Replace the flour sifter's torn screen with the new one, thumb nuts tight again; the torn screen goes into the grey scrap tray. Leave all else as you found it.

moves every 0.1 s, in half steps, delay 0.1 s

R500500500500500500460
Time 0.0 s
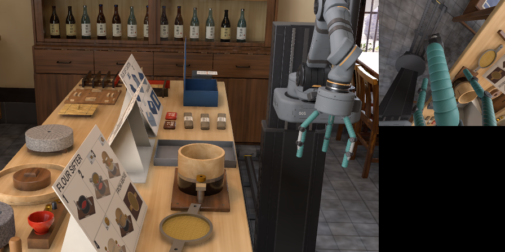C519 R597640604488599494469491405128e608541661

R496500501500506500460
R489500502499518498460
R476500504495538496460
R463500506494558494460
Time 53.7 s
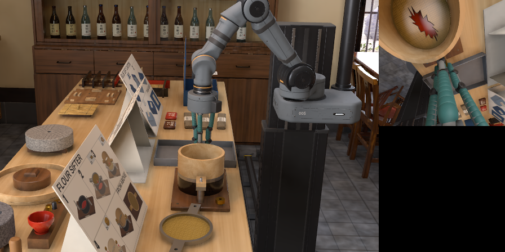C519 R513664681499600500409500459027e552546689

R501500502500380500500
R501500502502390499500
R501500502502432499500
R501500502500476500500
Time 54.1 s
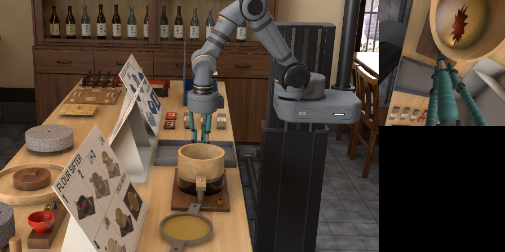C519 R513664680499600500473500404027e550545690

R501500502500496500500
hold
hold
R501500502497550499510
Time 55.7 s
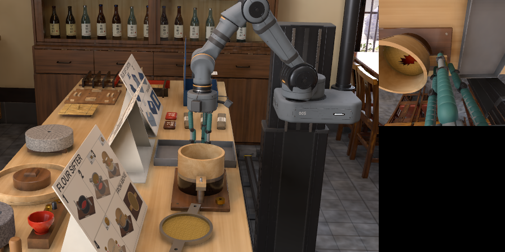C519 R513664681500600495444504583035e552547690

R500500500499618496500
R499500498499620496500
R500500500501618494500
R500500500501620494500
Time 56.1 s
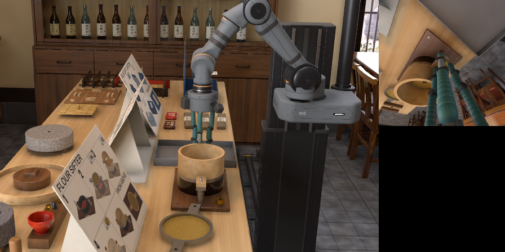C519 R513664681500600495529505595035e554548690

R500500500501620494500
R502500499501618494500
R500500500499618496500
R500500500499618496500
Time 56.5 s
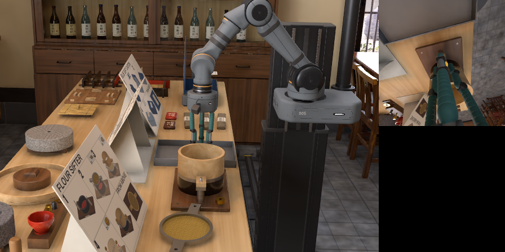C519 R514664681500600495593502536035e555549689

R500500500501618494500
R500500500504618495500
R499500498507604496487
R499500498507520500500
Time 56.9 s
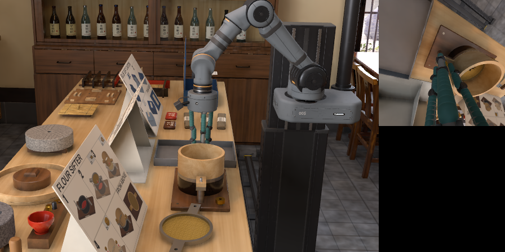C519 R514664681500600496587498450035e556550689

R502500499506432501500
R500500500503388501500
R500500500503378501500
R500500500500380500500
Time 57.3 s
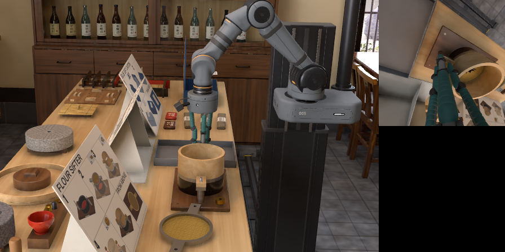C519 R514664680500600500597500475028e556550687

R498500501500382500492
R498498501500380500500
R498498501500382500500
R498498501500382500500
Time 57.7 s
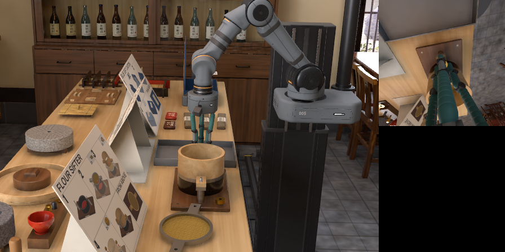C519 R514664680500600500580500561027e555549687

R498498501500380500500
R498498501500380500500
R498498501500382500500
R497498499500382500500
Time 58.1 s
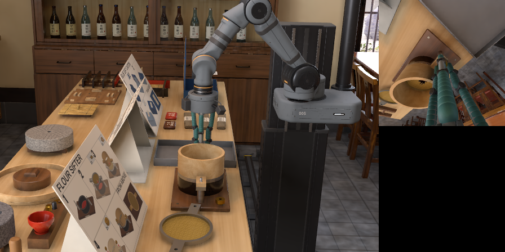C519 R514664681499600500502500600027e553547688

R497498499500382500500
R497498499500382500500
R497498499500380500500
R499498498500380500500
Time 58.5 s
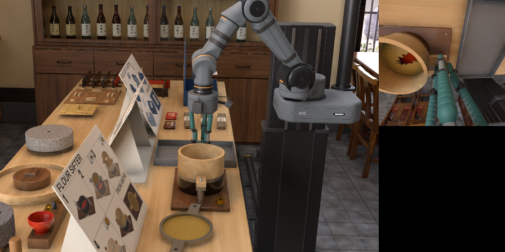C519 R514664681499600500424500565027e552546689

R499498498500380500500
R500498500502380499500
R500498500500382500500
R500498500500384500500
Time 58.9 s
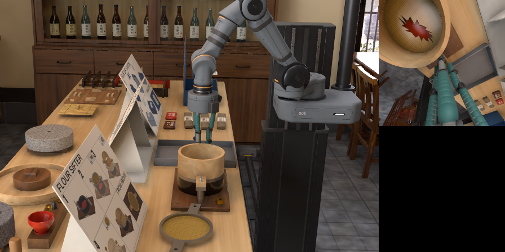C519 R514664681500600500402500480027e550545690

R500498500502382499500
R500498500500380500500e498498501
R500498500500390500500
R500498500500430500500
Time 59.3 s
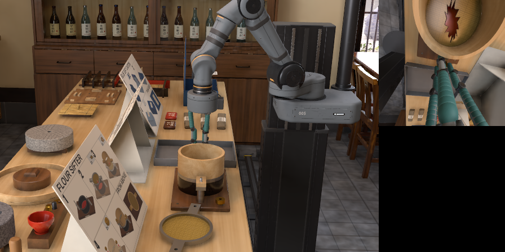C519 R513664681500600500454500411027e548544691

hold
hold
hold
hold
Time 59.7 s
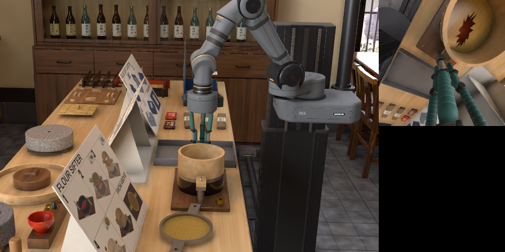C519 R513664680500600500483500401027e548544691

hold
R501498502
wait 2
R501498502497548499510
R501496502494596499508
R501496502493614497500
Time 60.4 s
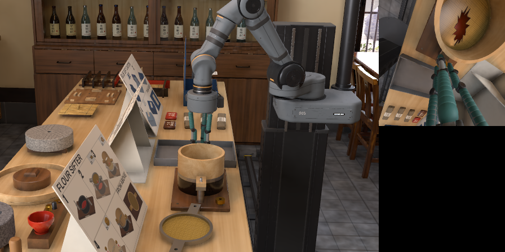C519 R513664681500600499460499409030e548544692

R500500500495614496500
R499502498497616495500
R499500498498616494500
R500500500501614494500
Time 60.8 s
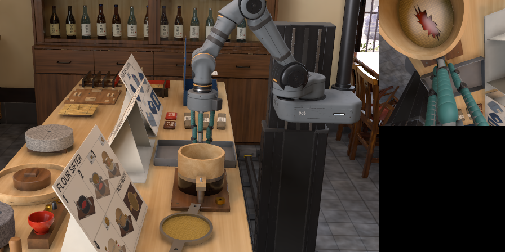C519 R513664681500600495404498472035e550544692

R501500502501614494500
R500500500499614496500
R500500500499614496500
R500500500500616493500
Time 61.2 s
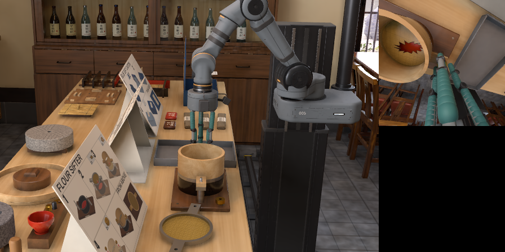C519 R513664681499600495416502555035e551545691

R499500498500616493500
R500500500501614494500
R500500500501614494500
R500500500501614494500
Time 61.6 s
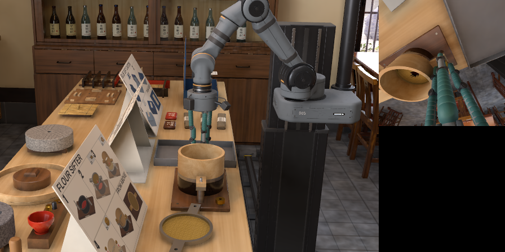C519 R514664681500600495488505599035e552546691

R500500500499616496500
R500500500499614496500
R500500500501614494500
R500500500501616494500
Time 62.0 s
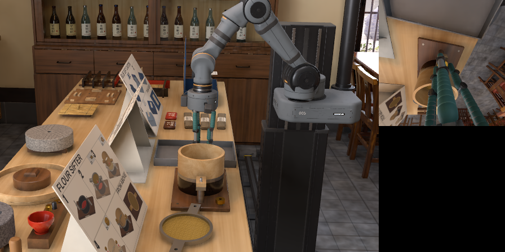C519 R514664681500600495568504573035e554547690

R500500500501614494500
R500500500501616494500
R500500500501616494500
R499500498504616495500
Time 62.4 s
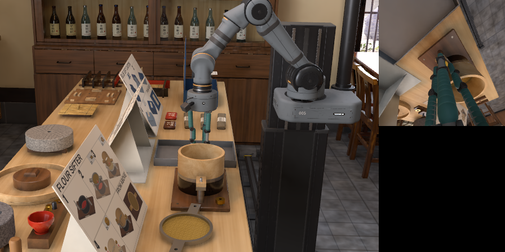C519 R514664681500600495600500495035e555548690

R501500497508598497487
R502500499507518500500
R500498500506430501500
R500498500503388501500
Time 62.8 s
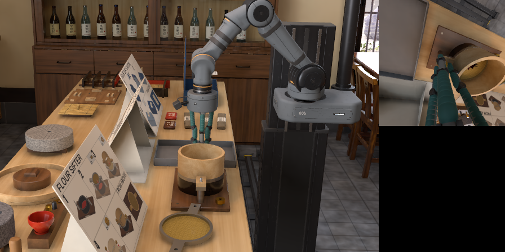C519 R513664681500600499591500458028e556549688

R500498500500380500500
R500498500500382500500
R500498500500382500492
R500498500500382500500
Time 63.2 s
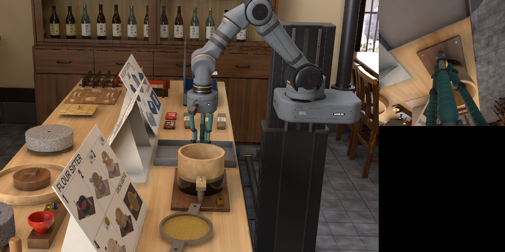C519 R514664680500600501589500545027e554548687

R500498500500380500500
R499498503500380500500
R499496503500382500500
R498496501500382500500
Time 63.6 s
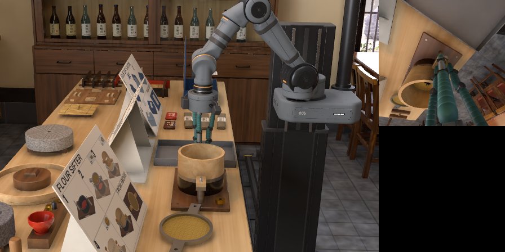C519 R514664680499600500521500598027e553547688

R498496501500382500500
R498496501500380500500
R498496501500382500500
R498496501500382500500
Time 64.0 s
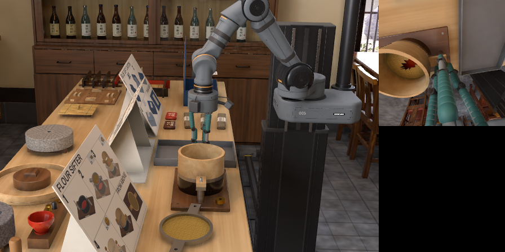C519 R514664680499600500437499577027e552545689

R498496501502380499500
R498494501502380499500
R498494501500380500500
R498494501500382500500
